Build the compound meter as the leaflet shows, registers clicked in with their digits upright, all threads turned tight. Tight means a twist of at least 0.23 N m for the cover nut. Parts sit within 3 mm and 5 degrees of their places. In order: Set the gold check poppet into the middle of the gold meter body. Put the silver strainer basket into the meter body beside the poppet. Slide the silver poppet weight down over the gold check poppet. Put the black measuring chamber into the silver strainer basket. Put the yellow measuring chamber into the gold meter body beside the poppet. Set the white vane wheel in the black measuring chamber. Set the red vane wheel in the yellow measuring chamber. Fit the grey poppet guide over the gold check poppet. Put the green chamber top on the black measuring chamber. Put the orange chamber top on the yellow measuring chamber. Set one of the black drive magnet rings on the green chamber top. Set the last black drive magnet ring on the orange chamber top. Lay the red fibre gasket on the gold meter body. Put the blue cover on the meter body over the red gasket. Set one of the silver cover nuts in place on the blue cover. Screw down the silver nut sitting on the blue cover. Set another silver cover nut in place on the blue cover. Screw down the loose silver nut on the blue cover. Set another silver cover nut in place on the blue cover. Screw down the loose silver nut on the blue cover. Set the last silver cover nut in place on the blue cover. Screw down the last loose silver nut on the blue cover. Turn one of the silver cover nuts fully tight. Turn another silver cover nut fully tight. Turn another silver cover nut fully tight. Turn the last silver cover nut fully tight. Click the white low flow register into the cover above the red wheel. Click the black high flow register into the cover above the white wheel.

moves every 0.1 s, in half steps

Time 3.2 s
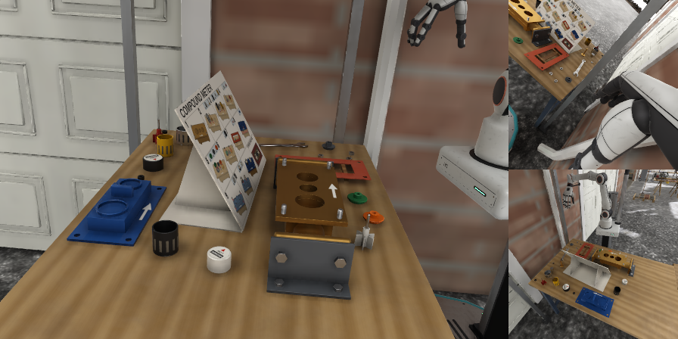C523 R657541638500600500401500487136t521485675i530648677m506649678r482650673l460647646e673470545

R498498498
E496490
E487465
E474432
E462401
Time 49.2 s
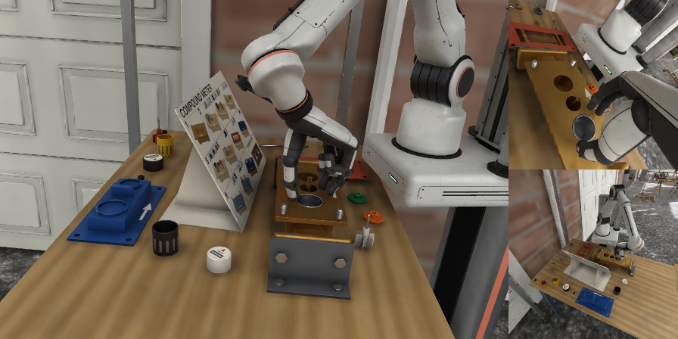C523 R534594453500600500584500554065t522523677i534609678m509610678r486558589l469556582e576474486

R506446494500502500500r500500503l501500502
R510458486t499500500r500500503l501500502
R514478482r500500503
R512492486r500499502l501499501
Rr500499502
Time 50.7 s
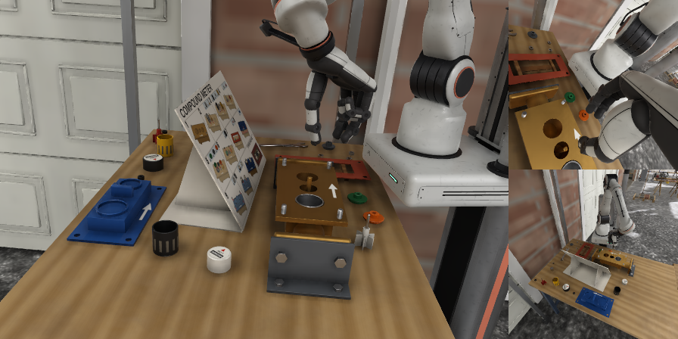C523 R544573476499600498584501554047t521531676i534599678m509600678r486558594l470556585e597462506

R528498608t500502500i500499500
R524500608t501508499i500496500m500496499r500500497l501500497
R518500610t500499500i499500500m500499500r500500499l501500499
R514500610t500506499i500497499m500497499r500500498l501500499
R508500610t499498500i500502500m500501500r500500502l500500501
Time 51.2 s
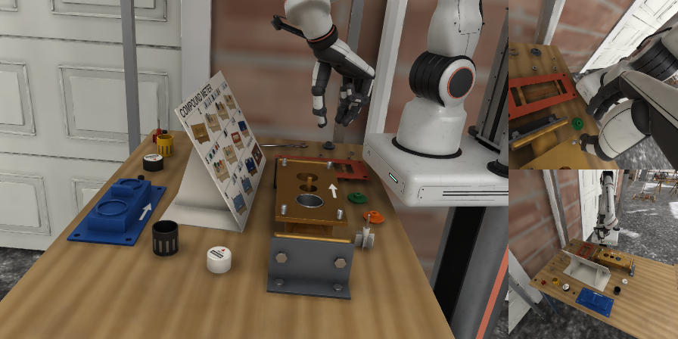C523 R550573502499600498584502554040t522535676i533597678m509597677r486557593l470555584e611459516

R500500608m500501500r500500501l500500501
R492500610t500498501i500502501m500502501
R484500610
R474502606
R466502605
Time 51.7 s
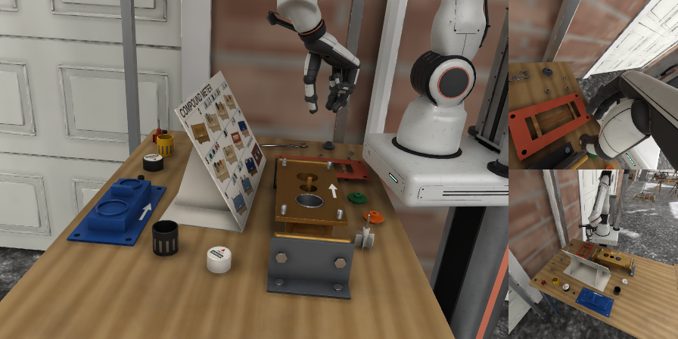C523 R547573534500600498584501553042t521535677i534598678m509598678r486557594l470555585e613459517

R456500601
R447500597
R437500591
R431500585
R425500579
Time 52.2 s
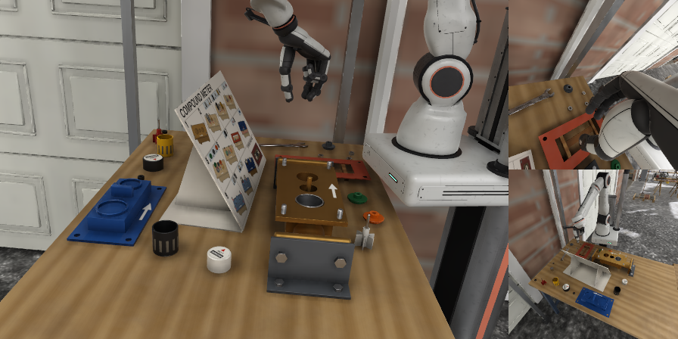C523 R532573560500600498585501553042t521535677i534598678m509598678r486557594l470555585e597461521

R419500575
R415500567
R411500561
R409500555502500502500
R409500549
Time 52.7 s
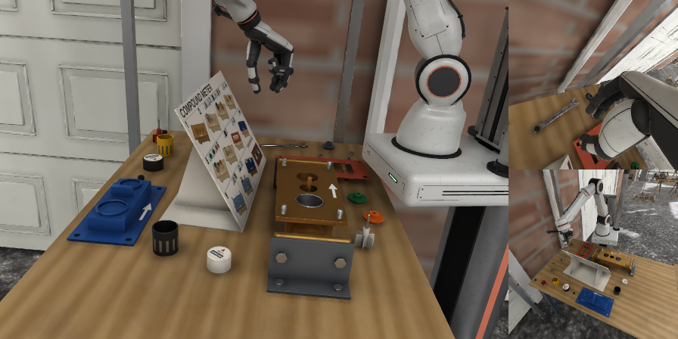C523 R509573578501600499585500553042t521535677i534598678m509598678r486557594l470555585e575470529

R411502543
R415502539
R419504535
R422510531
R426522529
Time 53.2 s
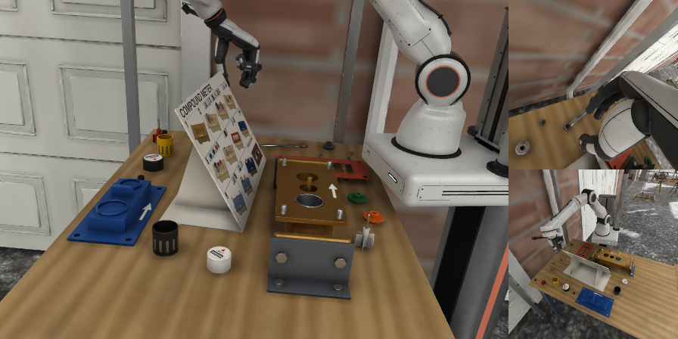C523 R486574588501600499585499553042t521535677i534598678m509598678r486557594l470555585e555484536

R428534529
R432552527
R438570525
R450588519
R464596513
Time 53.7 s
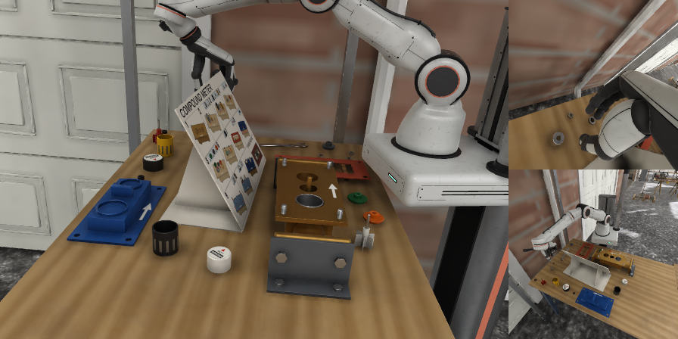C523 R470588595501600499585499553042t521535677i534598678m509598678r486557594l470555585e540507541

R478590508
R488578504
R496558500
R498542498
R500520500
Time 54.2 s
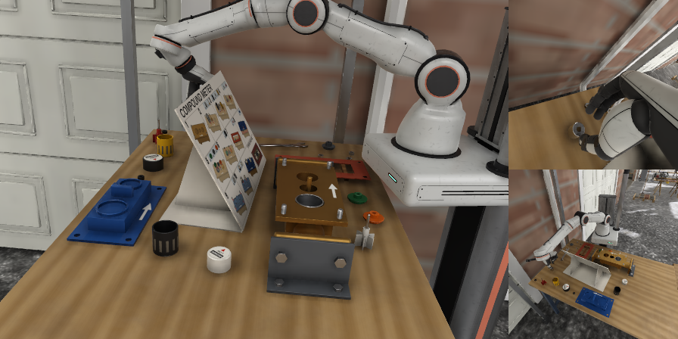C523 R466609596500600500585500553042t521535677i534598678m509598678r486557594l470555585e535518543

hold
hold
R502498498
R502500498
hold
R502500496
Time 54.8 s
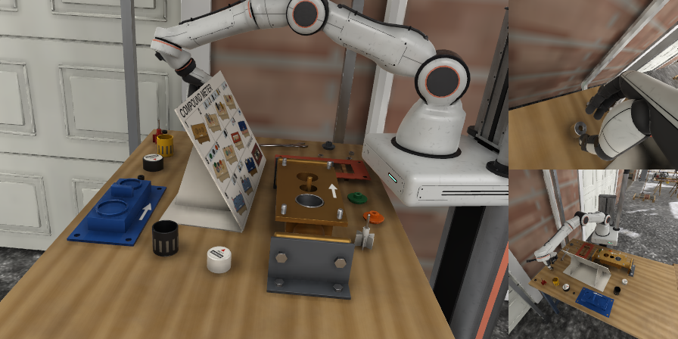C523 R465611596500600500585500553042t521535677i534598678m509598678r486557594l470555585e535518543

hold
hold
hold
R500508502
R496520506
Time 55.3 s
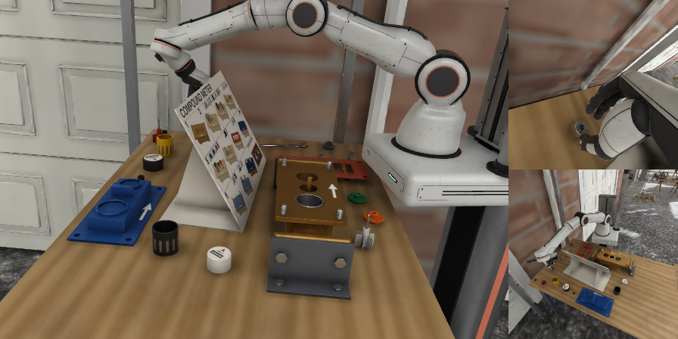C523 R465612597500600500585500553042t521535677i534598678m509598678r486557594l470555585e535519543

R498526504
R500524502
R502524500
R502522500
R502516498
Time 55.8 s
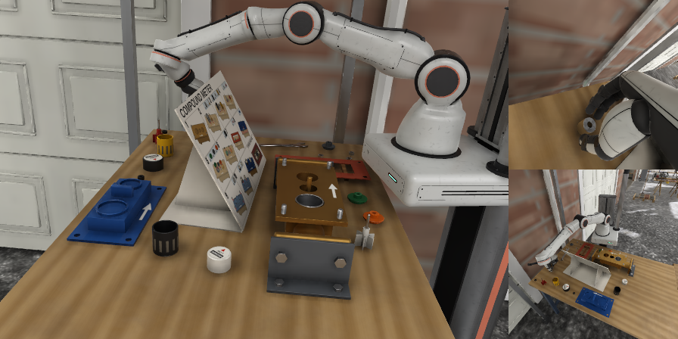C523 R465619597500600500585500553042t521535677i534598678m509598678r486557594l470555585e533524544

R502510498
hold
hold
hold
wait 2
R502496500
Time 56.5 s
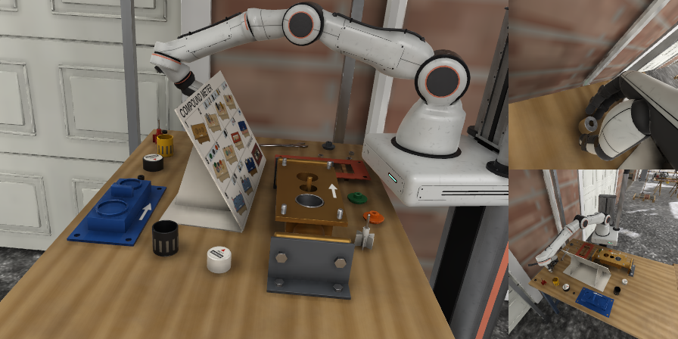C523 R465620597500600500585500553042t521535677i534598678m509598678r486557594l470555585e533525544

hold
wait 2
Rt500506500i500494500m500494500
Rt500512500i500488500m500488500
Rt500513500i500487500m500487500
Rt500511500i500488500m500489500
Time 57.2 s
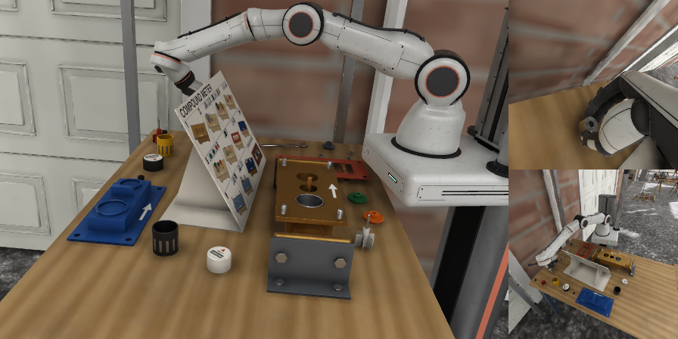C523 R465620597500600500585500553027t521542677i534590679m509590678r486557594l470555585e533525544

Rt500503498i500499498m500499498
Rt501510496i499498498m499497497r500501496l500501497
Rt502517494i498495497m499495496r500500496l501500496
Rm499493497r500500496l501501496
Rt501516496i499491498m500491497r500500496l501501496
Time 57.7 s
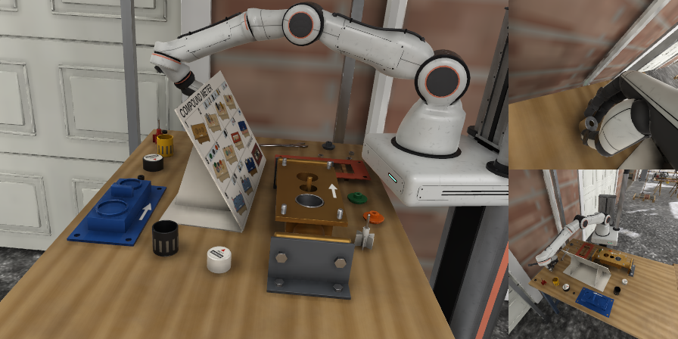C523 R465620597500600500585500553023t522545676i534589678m508589678r486557590l470556581e533525544

Rr500500496
Rr500501496l501501497
R502492498t501516495r500501496l500501497
R502478498
R502458500r499501496l500501497
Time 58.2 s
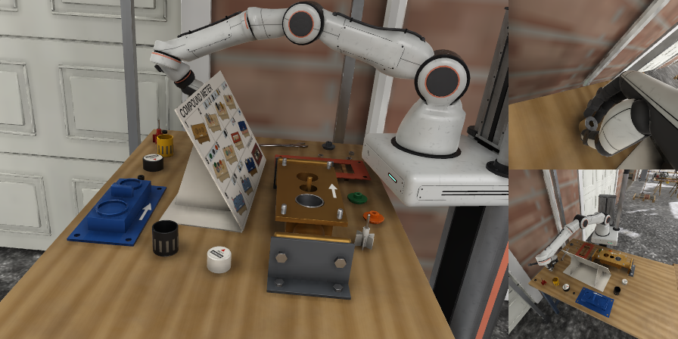C523 R465619597500600500585500553023t522544676i534588678m509589678r486558584l470558576e533524544

R506432498
R510408496i498492497r499501497l500501497
R516392494
R522390490r500502498
R534396483
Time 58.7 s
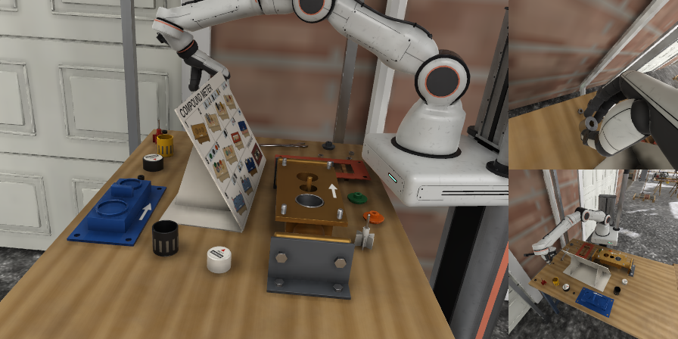C523 R467595596499600500584501554023t522544676i534588678m509589678r486559580l469559573e539509542

R548404475
R560416471
R568434469
R573458465
R575474463
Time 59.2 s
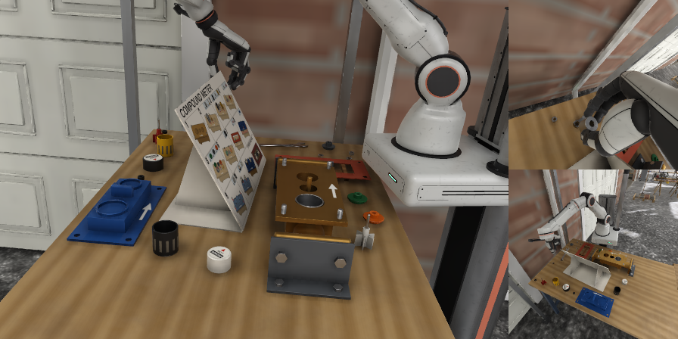C523 R483575588499600500584501554023t522544676i534588678m509589678r486560580l469559572e554485536

R579484461
R581492461
R585498455
R589500447
R591498439
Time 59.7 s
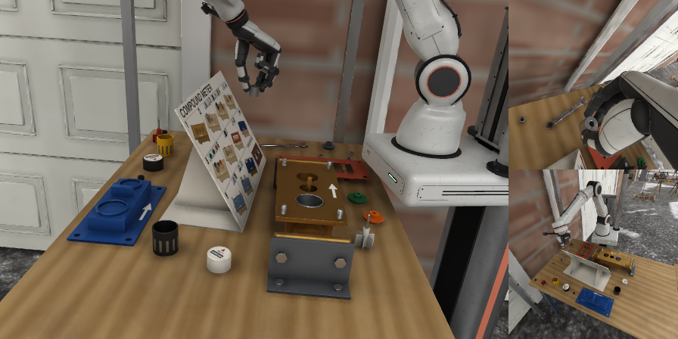C523 R505573576499600500584501554023t522544676i534588678m509589678r486560580l469559572e573470528

R589498433
R583498427
R579498421
R571498415
R565500407
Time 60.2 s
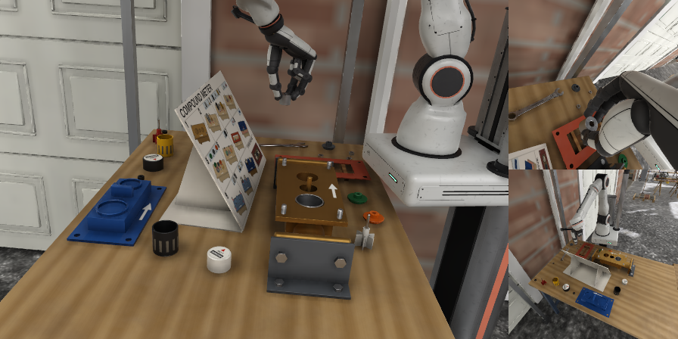C523 R526573556499600501584501554023t522544676i534588678m509589678r486560580l469559572e593462520

R555500403
R546498399
R536498397
R528500394
R518500392
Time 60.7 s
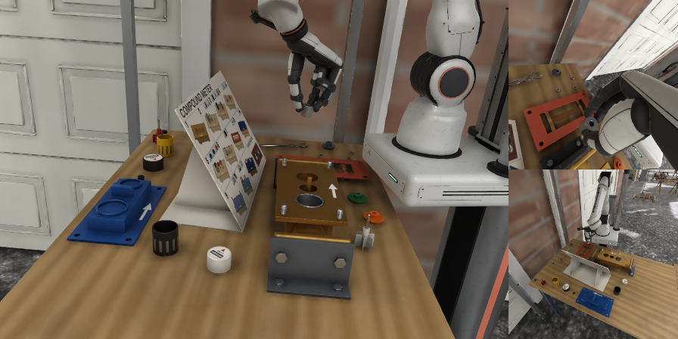C523 R538573528499600501584500554023t522544676i534588678m509589678r486560580l469559572e603460516

R512500390
R506500390
R498498388
R492500390
R488502390
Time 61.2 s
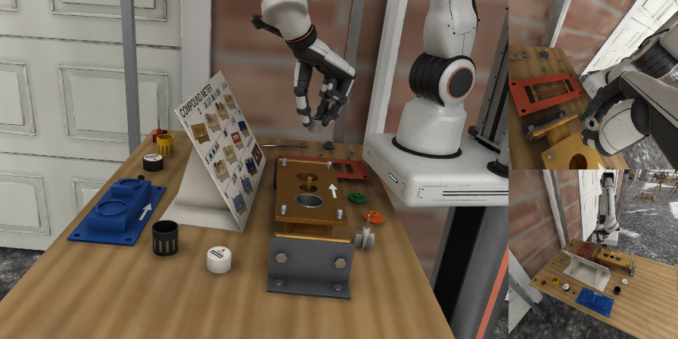C523 R539573498500600502584499553023t522544676i534588678m509589678r486560580l469559572e598461510

R488508392
R486516392
R488528404
R491538424
R493542450
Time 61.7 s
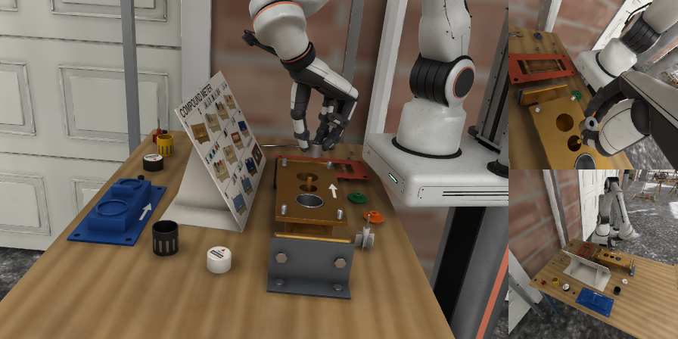C523 R536579472501600502585499553023t522544676i534588678m509589678r486560580l469559572e586466498

R498540474
R500528490496500502500
Rt500516496m500491496r499501499
R500500502
hold
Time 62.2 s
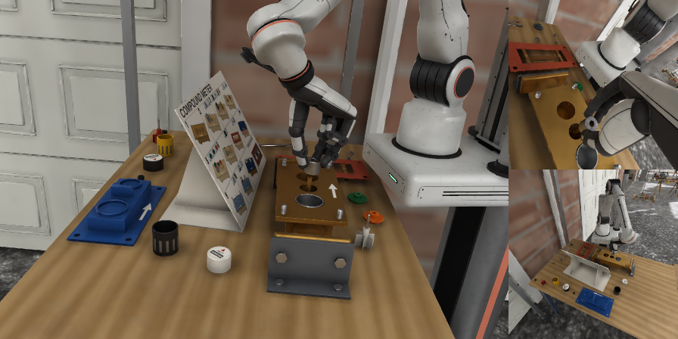C523 R535586468500600501585500553023t522544676i534588678m509589678r486561579l469559572e583468495

hold
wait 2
R500498504
R500498506
hold
hold
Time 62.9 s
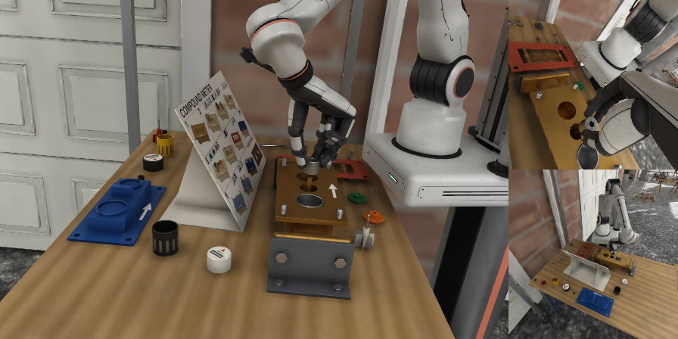C523 R535586468500600500585500553023t521544676i534588678m509589678r485561579l469559572e583468496

hold
R502500502
R500504500
R500506500
R500506502
R502506502
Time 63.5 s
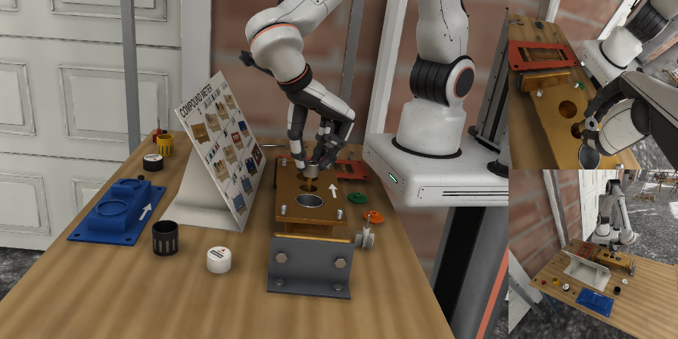C523 R535588468500600500585500553023t521544676i534588678m509589678r485561579l469559572e582468495

R502506502
R500504502
R500502504
R502504504
R502506502
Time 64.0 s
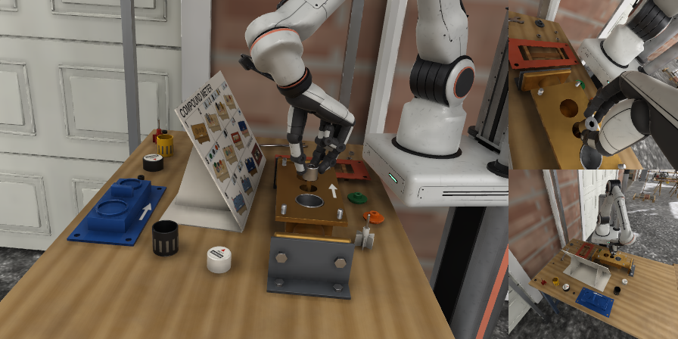C523 R535589468500600500585500553023t521544676i534588678m509589678r485561579l469559572e581469495

R502508502
R502510502
R502510502
R502508502
R502506502
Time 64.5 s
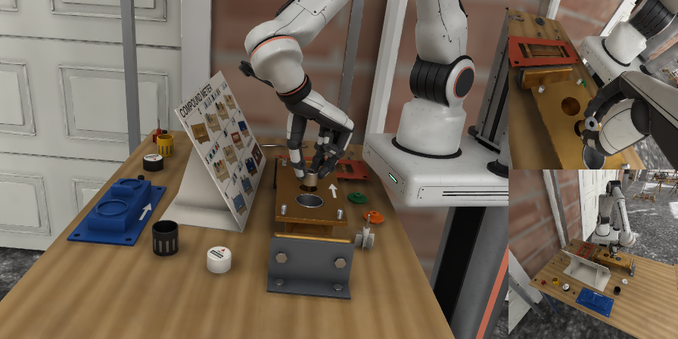C523 R535593468500600500585500553023t521544676i534588678m509589678r485561579l469559572e580470494

R500508502
R500508502
R502508504
R502508504
R502508502
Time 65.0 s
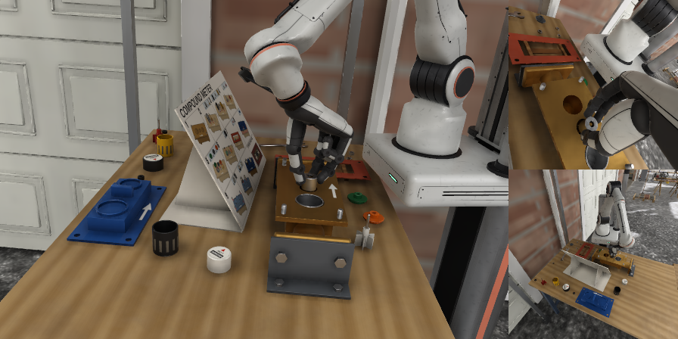C523 R535595468500600500585500553023t521544676i534588678m509589678r485561579l469559572e579470493

R500508502
R500508502
R502508502
R502508502
R502506502
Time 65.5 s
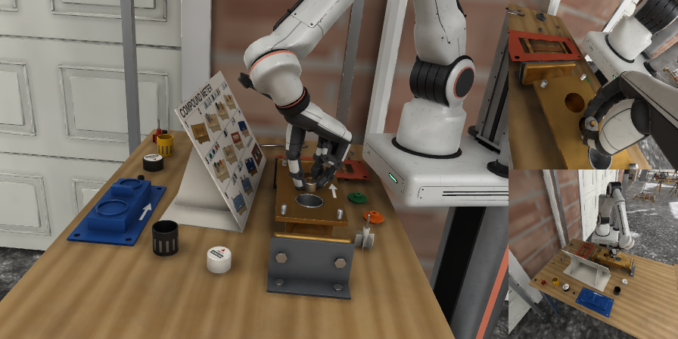C523 R535598468500600500585500553023t521544676i534588678m509589678r485561579l469559572e578471492

hold
R502498502
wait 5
Rt500510497i499495499m500495498
Rt500502500i500499500m500499500
Rt500499500i500501500m500501500l500500501
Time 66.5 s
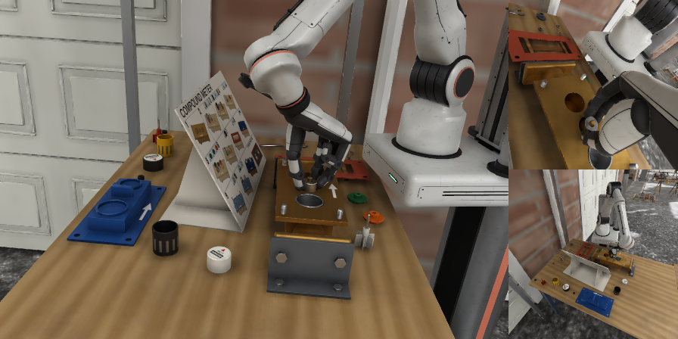C523 R535598468500600500585500553024t521544676i534588678m509589678r485561579l469559572e578471492

Rt500498500i500501500m500501500l500500501
Rt500498500i500502500m500502500l501500500
Rt500498500i500503500m500502500l501500500
Rt500495500i500506500m500505500r500498505l501498503
Rl500499505
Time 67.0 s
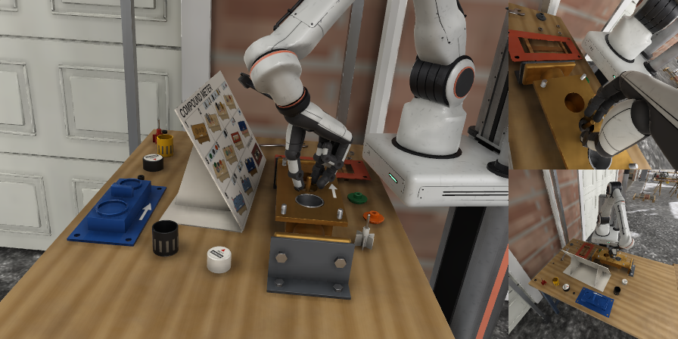C523 R535598468500600500585500553029t521541677i534591678m509592678r485561579l469559573e578471492

Rr500498510l502496506
Rr500498507l501498506
R500492502r500500505l501500504
R500472502r500500503l500501504
R502452502r500500503l501500503
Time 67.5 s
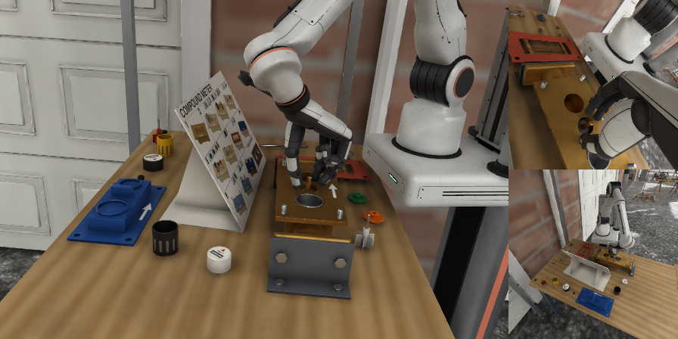C523 R535596468500600500585500553037t521537677i534595678m509595678r486558590l469557582e579471493

R506444498
R510452492r500499502
R514472484l500500501
R512488482
R508496490r500500501
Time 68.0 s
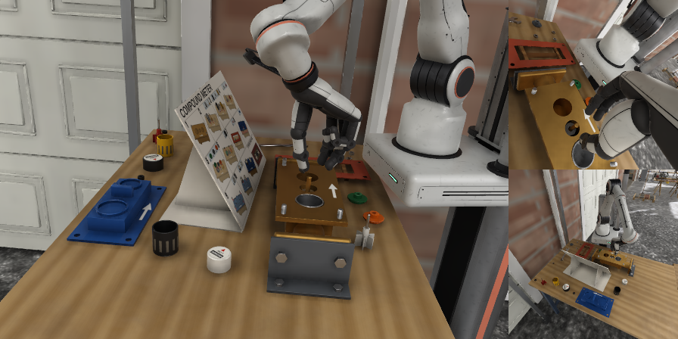C523 R537586465500600500585500553037t521537677i534595678m509595678r486557593l469556584e583468494

hold
Rl501500500
hold
R494496498500498500500t500496500i499504500m500505500
R478486482500494500500t500490500i499510500m500510500
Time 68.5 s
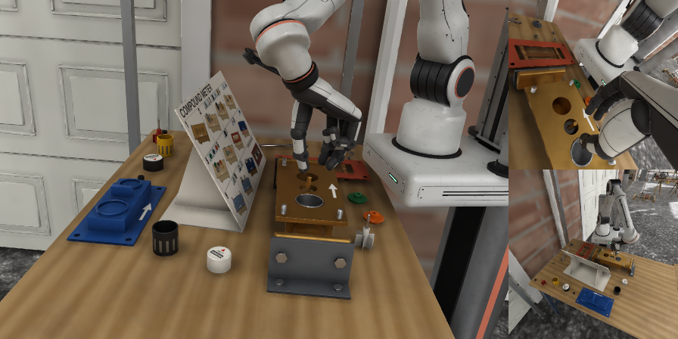C523 R537586464500600500584500554038t521537677i534596678m509596678r486557594l470556585e583468494

R455482465500488500500t500488500i500512500m500512500
R435486449500482500500
R423494439500476500500
R417498439500472500500i500501500
R415500443500468502500
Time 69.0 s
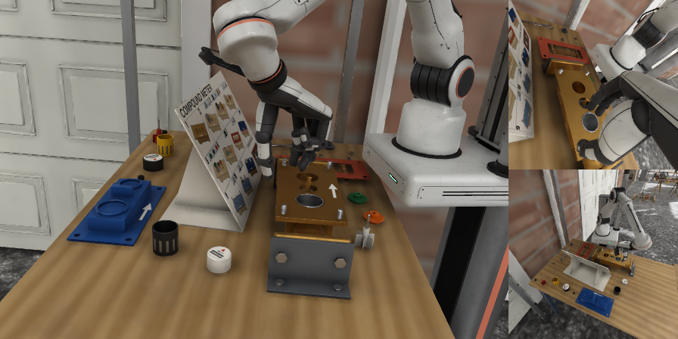C523 R517583448502600501571498570062t521525677i534608678m509608678r486557594l470556585e572478483

R413500451498466502500
R411500459498466502500
R408500469498466504500
R404500476498464504500
R404500486498464504500
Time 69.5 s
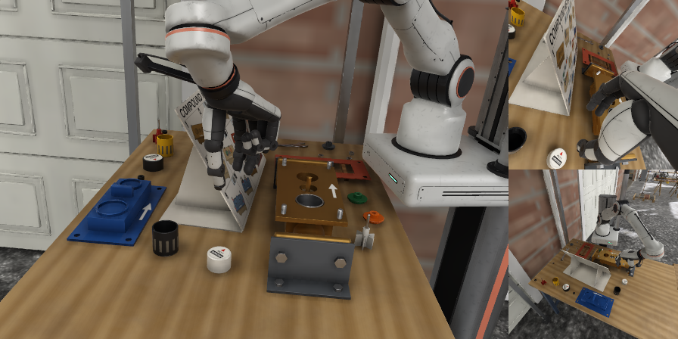C523 R491583439502600500545499589062t521525677i534608678m509608678r486557594l470556585e560495472

R402500492498466504500
R402502498498468504500
R406514501500468504500
R414540505500468504500
R428560503498472504500
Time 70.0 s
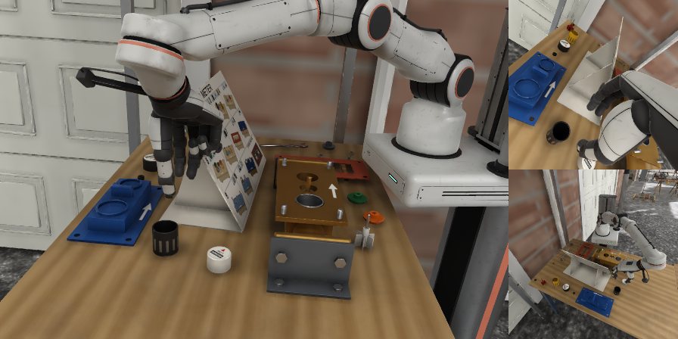C523 R469587438501600501519499598062t521525677i534608678m509608678r486557594l470556584e549515467

R452572503498476504500
R474568502498482504500
R488554500498488504500
R496536502500494502500
R500514502
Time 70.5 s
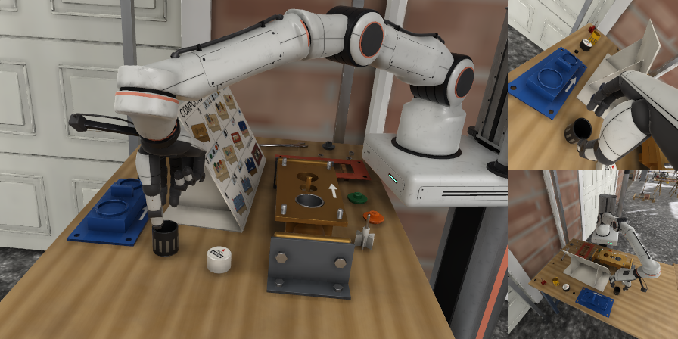C523 R462604439501600501505499600062t521525677i534608678m509608678r486557594l470556585e547522466

hold
R502496502498500502500
hold
hold
R504518504
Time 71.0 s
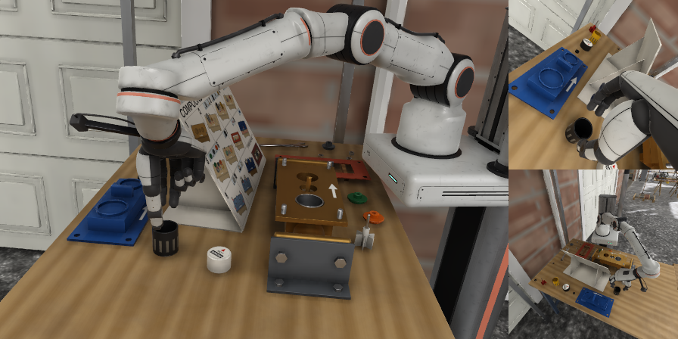C523 R461604438500600500505500600062t521525677i534608678m509608678r486557594l470556584e547521466

R506538506
R506544508
R504536506
R504524504
R502512502
